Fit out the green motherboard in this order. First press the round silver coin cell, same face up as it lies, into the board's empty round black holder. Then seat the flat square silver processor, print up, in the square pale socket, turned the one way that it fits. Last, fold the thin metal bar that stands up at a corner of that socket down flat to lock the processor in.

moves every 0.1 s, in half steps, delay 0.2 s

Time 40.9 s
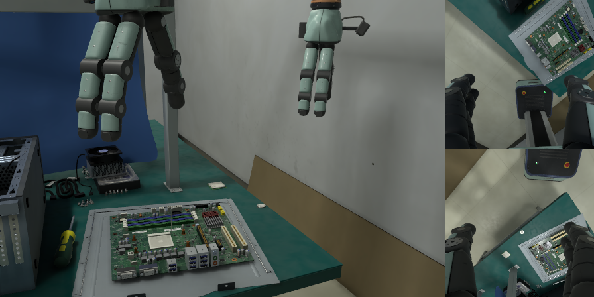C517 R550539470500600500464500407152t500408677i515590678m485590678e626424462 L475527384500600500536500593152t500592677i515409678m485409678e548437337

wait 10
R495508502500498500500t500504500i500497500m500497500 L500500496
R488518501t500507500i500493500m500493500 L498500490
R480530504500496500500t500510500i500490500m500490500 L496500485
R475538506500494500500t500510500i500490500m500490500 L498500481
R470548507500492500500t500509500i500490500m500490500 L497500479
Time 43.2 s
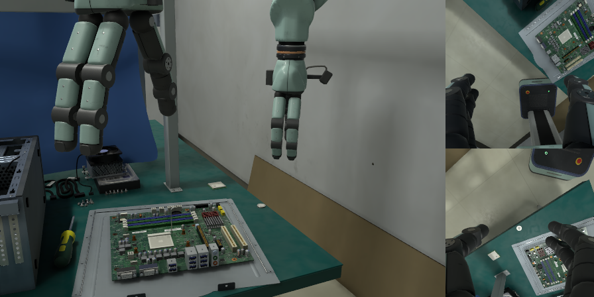C517 R534564474500600500478500402102t500434677i515559678m485559678e604438469 L473527371500600501536500593152t500592677i515409678m485409678e549434330

R463560508501492503500t500509500i500488493m500488493 L497500483
R465560508499492502500t500509500i500489488m500489488 L497500488
R469562505499492502500t500509500i500490485m500490485 L500500491
R475560506502492501500t500509496i500490489m500490489
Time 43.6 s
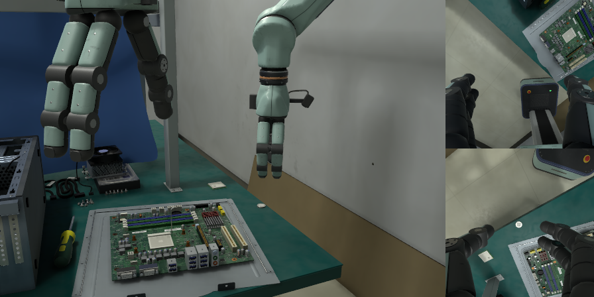C517 R526577475501600500485500401076t500444677i515543674m485543674e594448471 L472527366500600500536500593152t500592677i515409678m485409678e549434328

R482556505t500510491i500490494m500490494
R490550502t500511487i500490498m500490498
R497544501499500502500t500511486i500494499m500494499
R500532500t500510491i500495500m500495500
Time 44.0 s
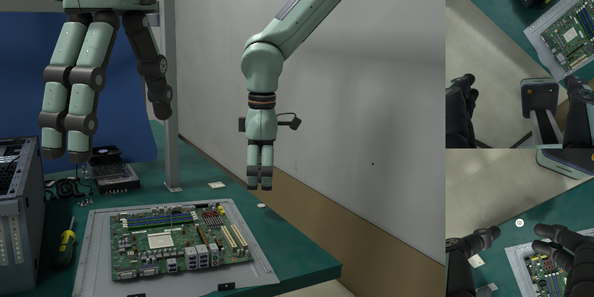C517 R521590476501600500489500401051t500456671i515530661m485530661e585458473 L472527365500600500536500593152t500592677i515409678m485409678e549433327

R500520500t500508495i500496500m500496500
R501510498t500507499
Rt500506500
Rt500505500
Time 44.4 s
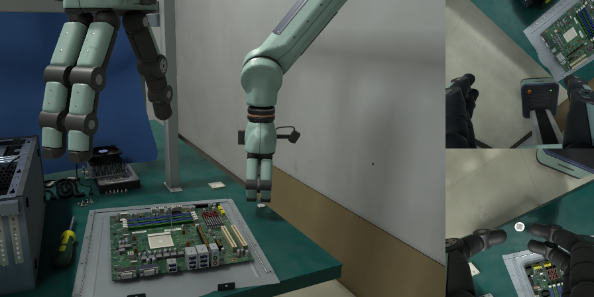C517 R521596476500600500489500401032t500469659i515524660m485524660e583463474 L472527366500600500536500593152t500592677i515409678m485409678e549433327

Rt500502499
Rt500503498i500497499m500497499
R500502500t500502500i500501500m500501500
R499508502i500501500m500501500
R499510502
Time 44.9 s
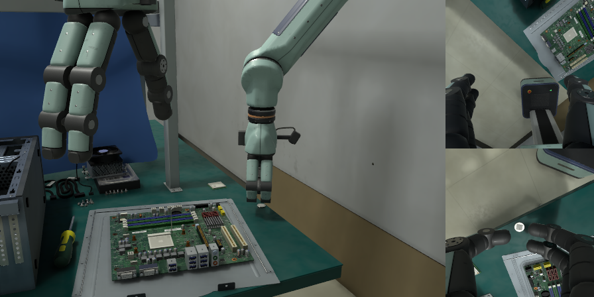C517 R521596476500600500489500401025t500474658i515522660m485522660e583463473 L472527366500600500536500593152t500592677i515409678m485409678e549433327

R499512502
R499512502
R500512500
R500512500
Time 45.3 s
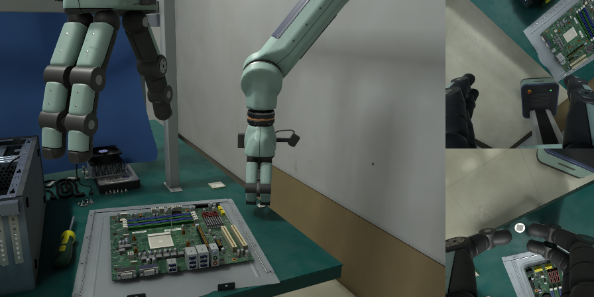C517 R520598476500600500489500401024t500476658i515523660m485523660e582464474 L472527366500600500536500593152t500592677i515409678m485409678e549433327

R500512500
R500510500
R500510500
R500510500
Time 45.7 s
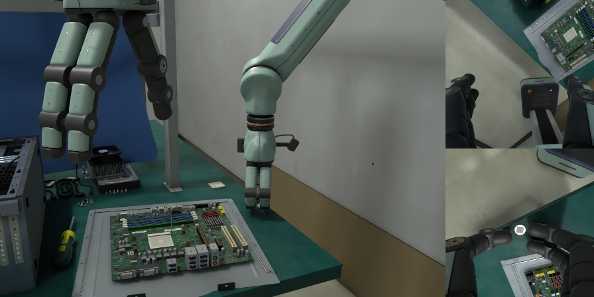C517 R520601476500600500489500401024t500476659i515523660m485523660e581466474 L472527366500600500536500593152t500592677i515409678m485409678e549433327

R500510500
R500500500
hold
hold
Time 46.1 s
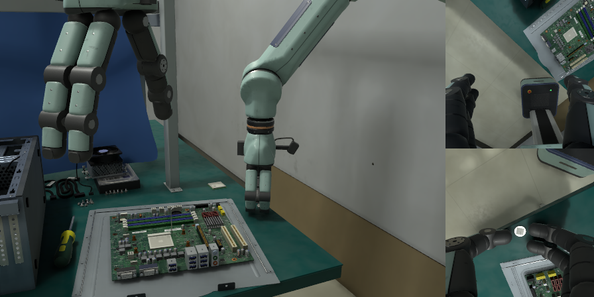C517 R520602476500600500489500401024t500476658i515523660m485523660e580467474 L472527366500600500536500593152t500592677i515409678m485409678e549433327

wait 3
Rt500502500i500498500m500499500
Rt500505500i500495500m500495500
Ri500492500m500492500
R500502500t500504500i500495500m500495500
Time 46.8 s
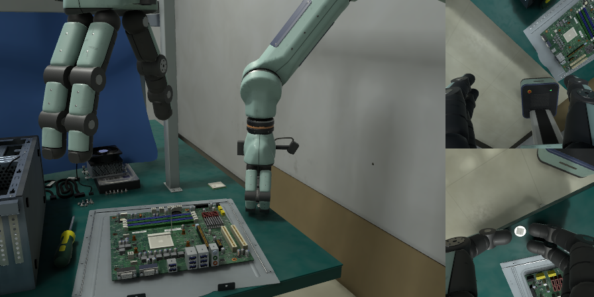C517 R520602476500600500489500401024t500476658i515523660m485523660e580467474 L472527366500600500536500593152t500592677i515409678m485409678e549433327

Rt500503500i500495500m500495500
Ri500496500m500496500
Rt500498500i500499500m500501500
Rt500500499i500498499m500500499
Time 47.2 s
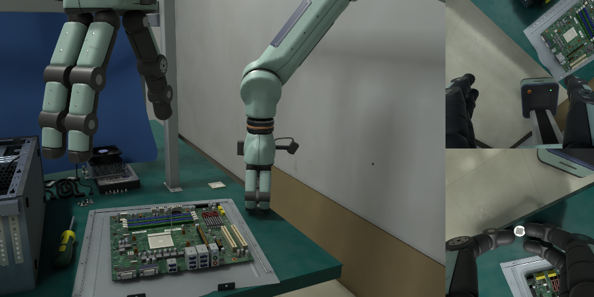C517 R520602476500600500489500401012t500481658i515516660m485516660e580467474 L472527366500600500536500593152t500592677i515409678m485409678e549433327

Rt500501498m500500499
Rt500503499i500497499m500497499
hold
hold
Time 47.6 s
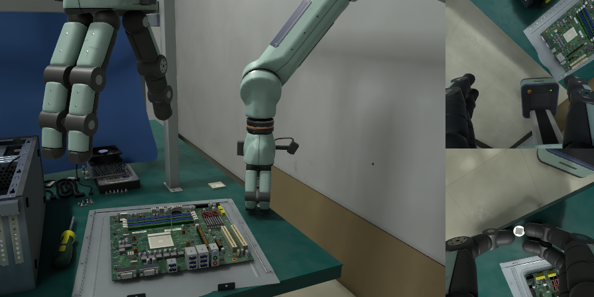C517 R520602476500600500489500401012t500481658i515515660m485515659e580467474 L472527366500600500536500593152t500592677i515409678m485409678e549433327

hold
R500492500
R500480500
R498466499
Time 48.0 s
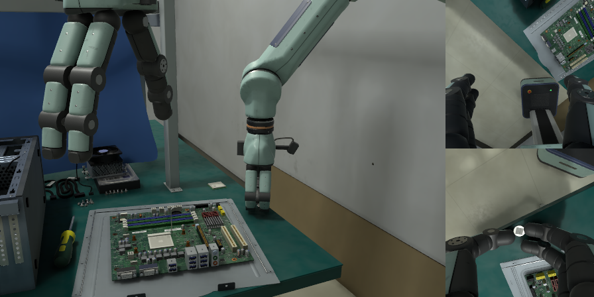C517 R520602476500600500489500401010t500481658i515516660m485513659e580467474 L472527366500600500536500593152t500592677i515409678m485409678e549433327

R495456497500504500500
R481460493500514500500
R465470490500526500500
R447482485500540500500
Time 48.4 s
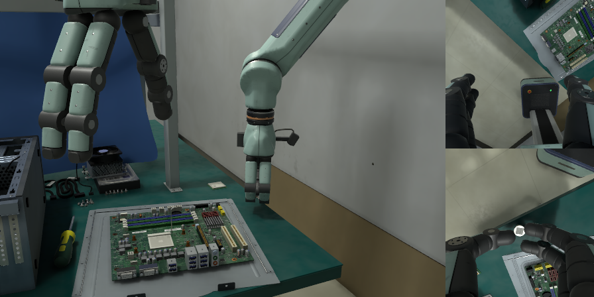C517 R520596476500600500488500401010t500481658i515516660m485512659e582463473 L472527366500600500536500593152t500592677i515409678m485409678e549433327

R434488481500550500500
R426492478500554500500
R425492477500554500500
R424494478500556500500
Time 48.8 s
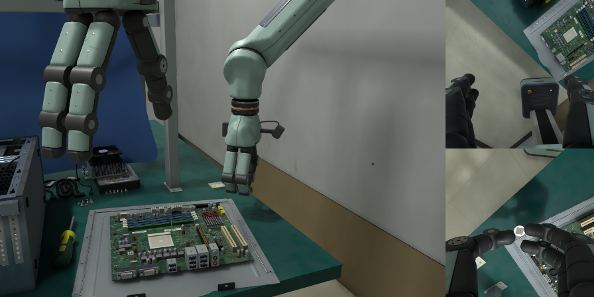C517 R510591473500600500462500408010t500481658i515516660m485512659e578464468 L472527366500600500536500593152t500592677i515409678m485409678e549433327

R424494478500556500500
R424494478502556501500
R424492478502556501500
R429494481502554501500
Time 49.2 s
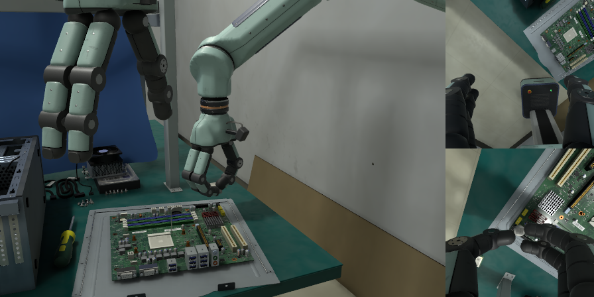C517 R494590468500600499428500430010t500481658i515516660m485512659e568473459 L472527366500600500536500593152t500592677i515409678m485409678e549433327

R435500482500548500500
R452512485499536502500
R469524491501524503500i500495498
R484532497
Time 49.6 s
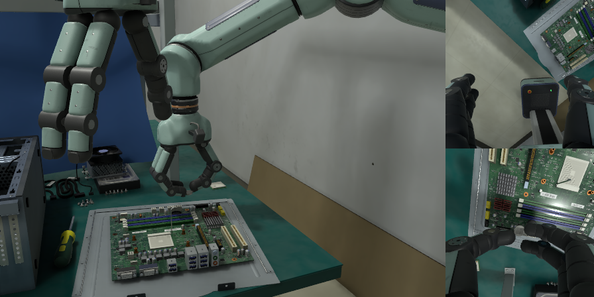C517 R479589464501600500407501463010t500481658i515516660m485512659e559486449 L472527366500600500536500593152t500592677i515409678m485409678e549433327

R494534499
R499522502500500500500
hold
R500500500
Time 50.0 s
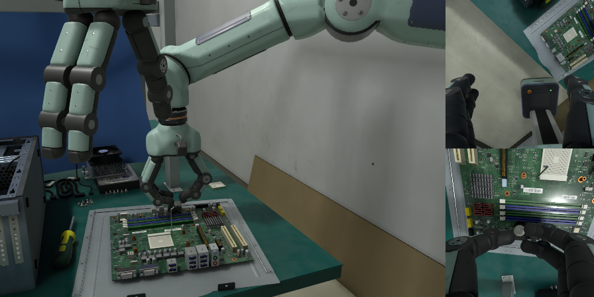C517 R474594463500600500404500473010t500481658i515516660m485512659e557496447 L472527366500600500536500593152t500592677i515409678m485409678e549433327

hold
hold
R500506500
R497510501
R497512501
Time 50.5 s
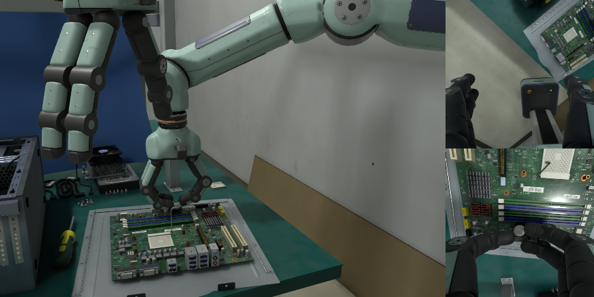C517 R474596463500600500404500474010t500481658i515516660m485512659e556497447 L472527366500600500536500593152t500592677i515409678m485409678e549433327

R499508502
hold
hold
hold
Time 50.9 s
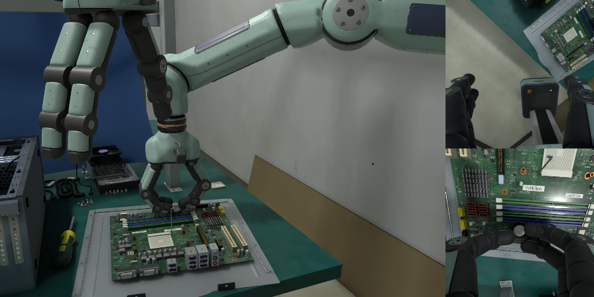C517 R474598463500600500404500473010t500481658i515516660m485512659e556499447 L472527366500600500536500593152t500592677i515409678m485409678e549433327

Rt500501499i500498499
Rt500499500i500499500
Ri500501500m500501500
Rt500499500
Rt500498500i500503500m500504500
Rt500497500i500505500m500507501
Rt500498500
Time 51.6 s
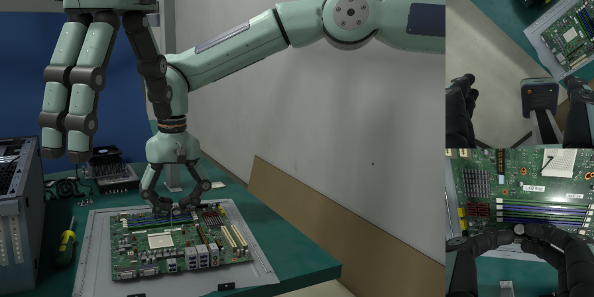C517 R474598463500600500404500473011t500480658i515516660m485513659e556499447 L472527366500600500536500593152t500592677i515409678m485409678e549433327

hold
hold
hold
hold
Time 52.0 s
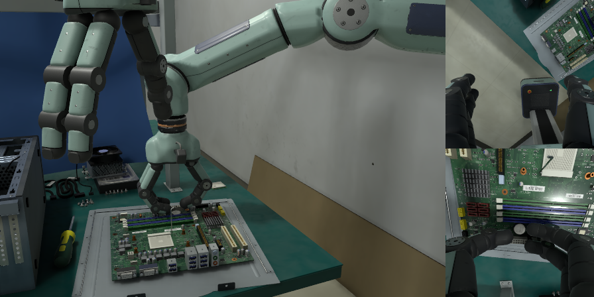C517 R474598463500600500404500473020t500478658i515521661m485520659e556499447 L472527366500600500536500593152t500592677i515409678m485409678e549433327

hold
R498486499t500497500i500503499m500504500
R496474498499500502500t500494500i500506499m500507500
R491468496499500506500t500491501i500509500m500510501
R484472492497500510500t500489501i500511501m500511501
R475476488497500512500t500489504i500511504m500512504
R470480488496500513500t500489509i500509508m500509508
